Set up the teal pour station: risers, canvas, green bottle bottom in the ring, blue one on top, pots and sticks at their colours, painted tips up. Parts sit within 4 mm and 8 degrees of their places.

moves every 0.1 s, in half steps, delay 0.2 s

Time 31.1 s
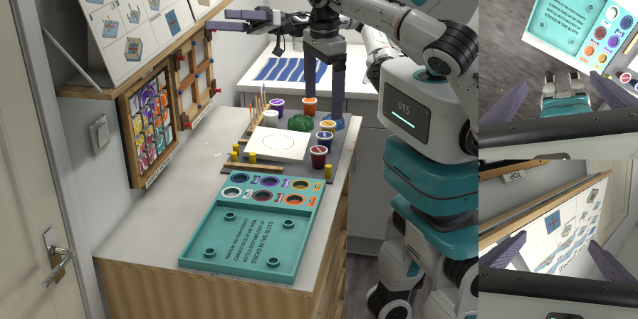C530 R477618653411479459546458422128e598645723 L542650565500600500467500594128e597602517

R499582595405534472500
R503592597405538475500e483528503
R498600606404544474500e469536503
R494608609401548470500e458532500
R499614592405550468500e450528499
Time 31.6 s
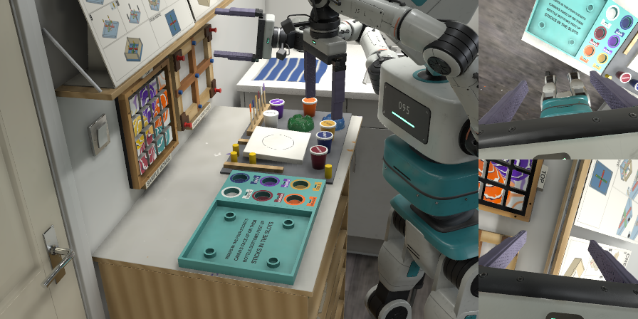C530 R474636680401489506510402484128e597654725 L542650565500600500467500594128e597602517

R509616563414548466500e445526495
R516608533425542464500e444520492
R515598510436534462500e445514491
R511584491445524464500e449510489
R508574474449518464500e450508487
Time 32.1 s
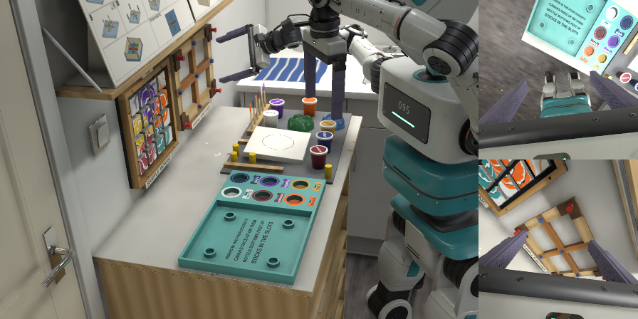C530 R476669703418543538495429571128e585662725 L542650565500600500467500594128e597602517

R511564464455516466500
R512554459462514471500
R512542462467512474500
R513530465472510478500
R514522466476510478500
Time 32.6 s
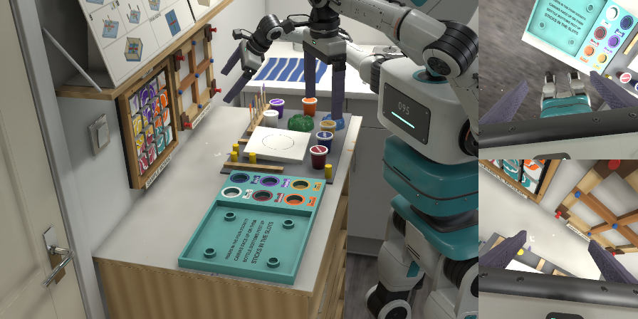C530 R478687697442578524494467594128e573663722 L542650565500600500467500594128e597602517

R514516470481508482500
R512512472484506484500e482494490
R512508476486506485500e486488492 Le500496497
R510504482489506488500e489490492
R508500486491506491500e492494494
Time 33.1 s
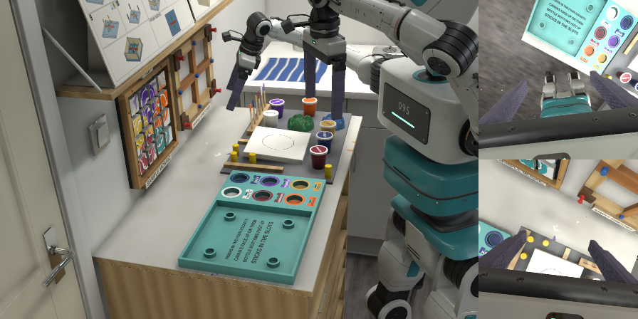C530 R482694687462592507500492600128e566663719 L542650565500600500467500594128e597602517

R506502487493504493500e495496494
R505500493496502495500e495496497
R502498497
hold
hold
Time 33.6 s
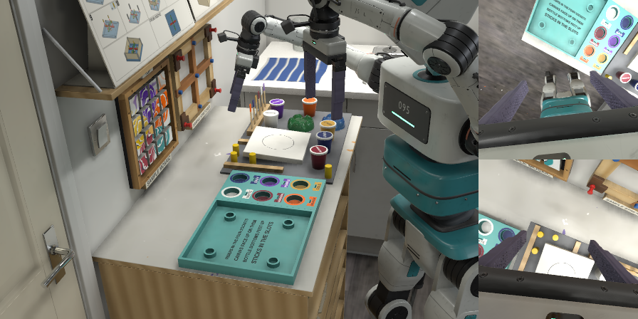C530 R484695684470595501504500600128e564661717 L542650565500600500467500594128e597602517

R500518500 L505498482
R500538500500500500460 L513500460
R500562500500500500460 L521520436500500503500
R500582500500500500460 L527544416e542510420
R500592500 L531562400498500503500e552518409
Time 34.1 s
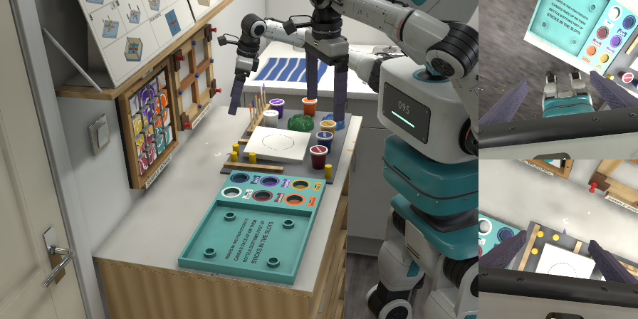C530 R484699683471596501504500600128e565662718 L544650561500600500467500594128e599602513

R500588500499500502460 L534568392498500503500e555530404
R500568500499500502460 L536570390498500503500e557540405
R500544500500500500460 L537570389e559546412
R500524500 L537570389499500502500e562552419
R500510500 L534570389498500503500
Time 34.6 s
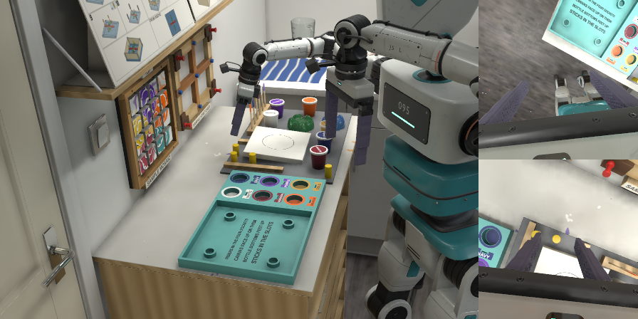C530 R484721684470596501504500600058e569665720 L552666534496600499467499594128e613609488

L536570390
L537570389496500502500
R500500500 L534570389
L534568392498500503500
L531562404
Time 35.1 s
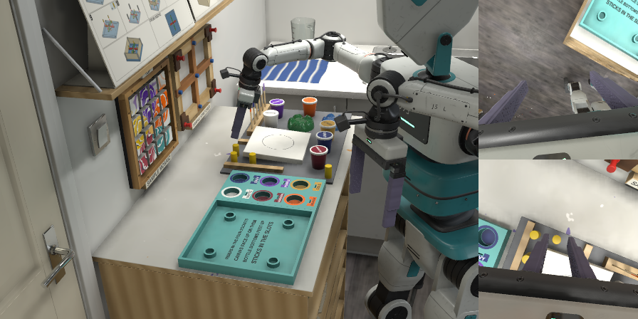C530 R484724684471596501504500600038e569665720 L562686504493600498467499595128e631627467

L526554421
L515544447497498500500
L508534471
L503518485497500500500
L502506494
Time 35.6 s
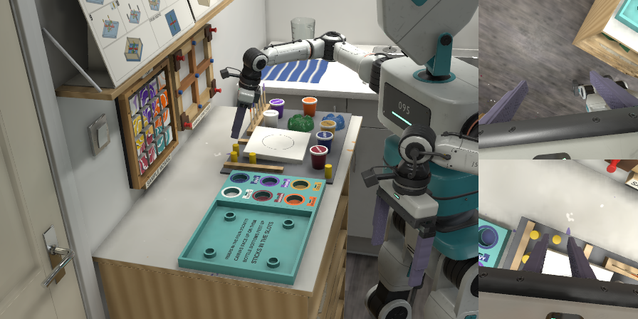C530 R484724683471596501504500600038e569665720 L569701482491600498467499595128e646647459

L501502498
hold
hold
R497518498
R492534497
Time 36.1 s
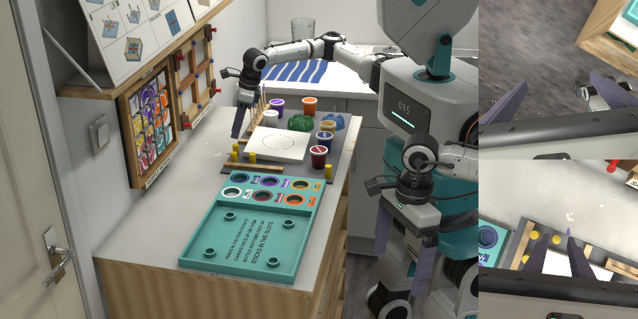C530 R484724684471596501504500600038e569665720 L570705479491600497467500594128e647649459

R494542498
R498540499
R500540500
R500538500
R500528500
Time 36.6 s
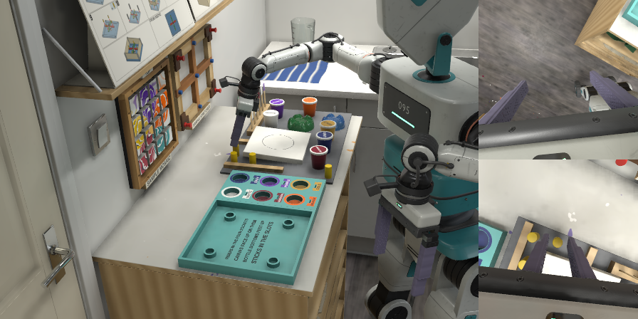C530 R483732683471596501504500600038e568665720 L570705479491600497467500594128e647649459

R500514500500500500462
R500506500
hold
hold
hold
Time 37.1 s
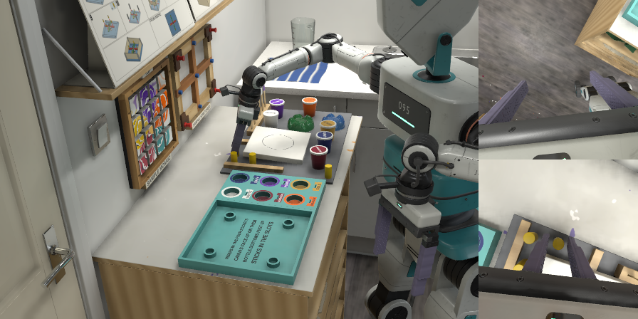C530 R483739683471596501504500600038e568666720 L570705479491600497467500594128e647649459

hold
R500496500
R500476497
R498454489499498502500
R497436466
R494430439500496500500
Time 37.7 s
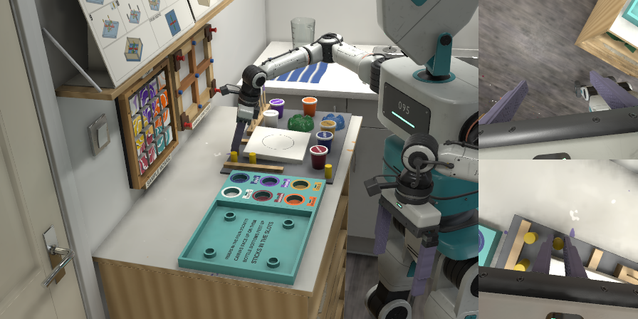C530 R483737683471596501504500600020e568666720 L570705479491600497467500594128e647649459

R488452409501494498500
R486482385501494498500e428482459 Le500502500
R485502375500494500500
R485504375499492502500
R487510376498492499500
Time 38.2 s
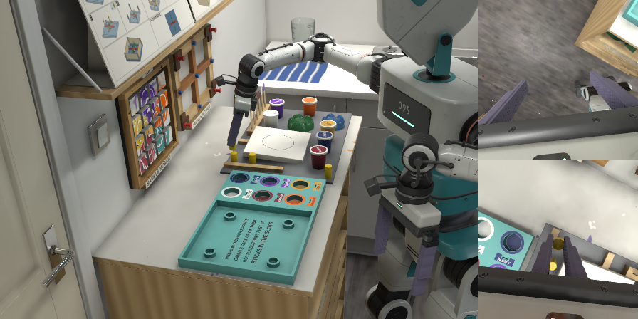C530 R481724663471596500500500600020e557663714 L570705479491600496467500594128e647649459

R485510375498492499500
R484510374499492502500e433488418
R485510375499492502500
R487508376499494502500
R485510375499494502500
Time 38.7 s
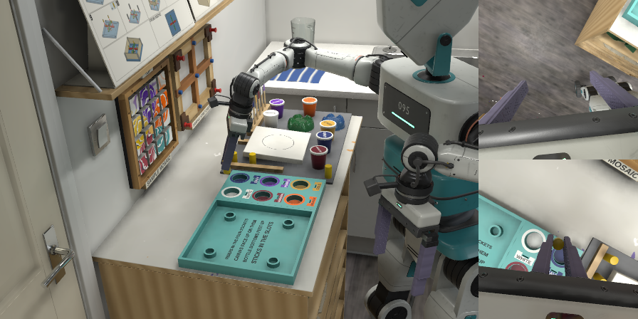C530 R477726629471596498493500600020e536660694 L570705479491600496467500594128e647649459

R485510375499492502500
R485508375497492500500
R484510376500492500500e476500388
R484510376499492502500
R485508375499492502500
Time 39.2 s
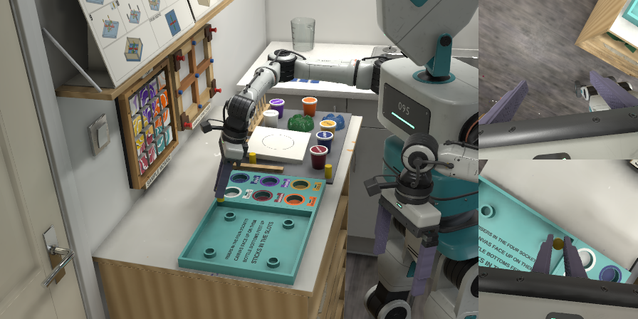C530 R473728594471596496486500599020e523661666 L570705479491600496467500594128e647649459

R486508378499492502500
R485510389499494502500
R486510405499494502500
R490514434
R493518461
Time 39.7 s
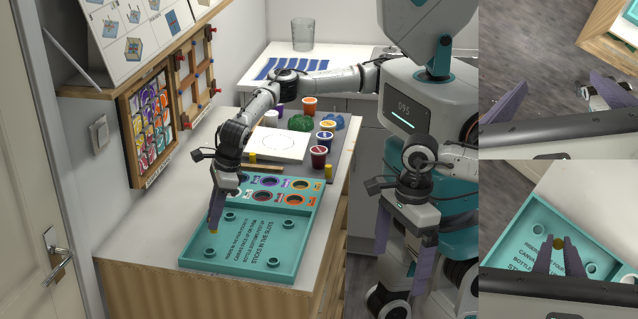C530 R470731564472596494480500598020e523664632 L570705479491600496467500594128e647649459

R493514483499498502500 L499500502
R496508495
R498502499
hold
hold
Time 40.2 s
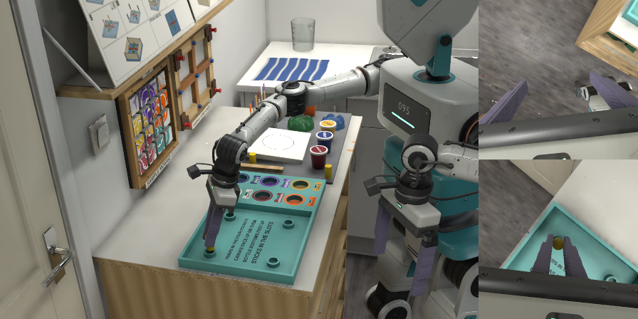C530 R468735551472596493477500597020e527667619 L570705479491600496467500594128e647649459

R497502500
R494506501
R496510499
R498512499
R501522498e501504498
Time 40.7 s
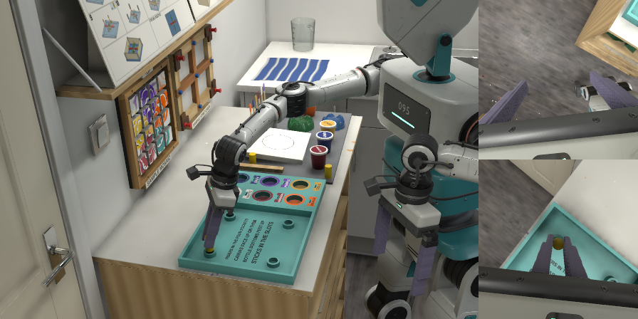C530 R467736551472596493477500597020e527667618 L570705479491600497467500594128e647649459

R500530500
R502534501
R502536501
R502534501
R502528501
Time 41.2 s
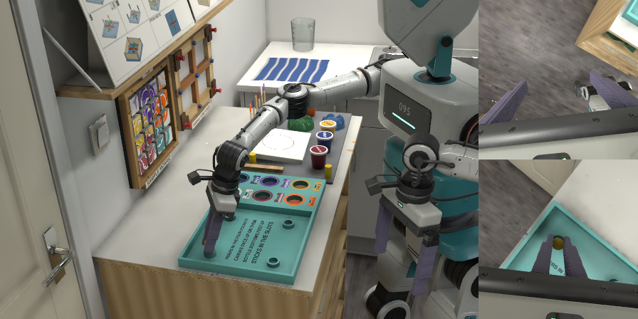C530 R467739550470595493477500597021e527668618 L570705479491599496467500594128e647650459

R502514501
R502498501
R502496501
R502494501
hold
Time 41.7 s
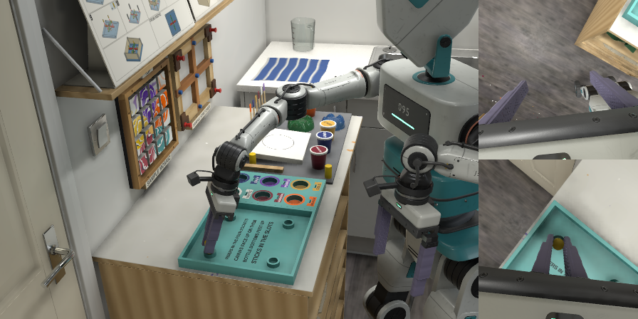C530 R467739550471595493477500597020e527669618 L570705479491600497467500594128e647650459

hold
R500500500
hold
hold
hold
R502500501500500500515
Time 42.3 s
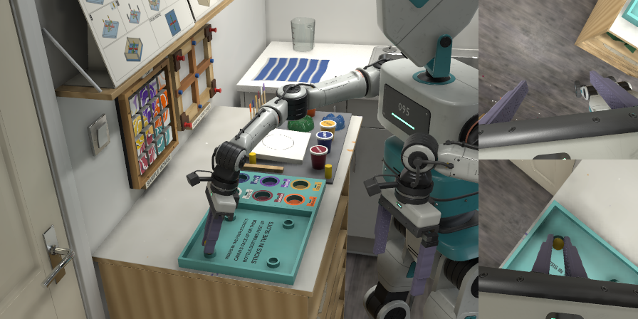C530 R467739550471596493477500597020e528669618 L570705479491600497467500594128e647650459

hold
hold
hold
hold
hold
hold
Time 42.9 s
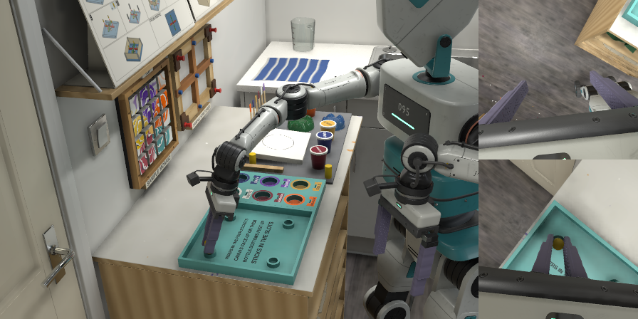C530 R467739550471596493477500597020e527669618 L570705479491600497467500594128e647650459

hold
R498498499
R500478500
R500454503
R501430516500502500500
R504418530
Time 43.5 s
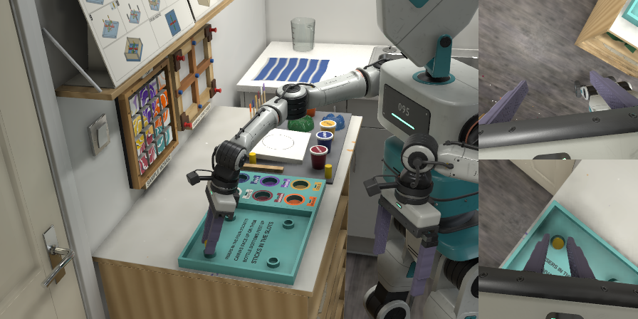C530 R467738550471596493477500597035e527668618 L570705479491600497467500594128e647650459

R507438566501504496500
R513474607502508494500e475474615
R514496630502508494500
R516502634501508491500
R516502634501508491500
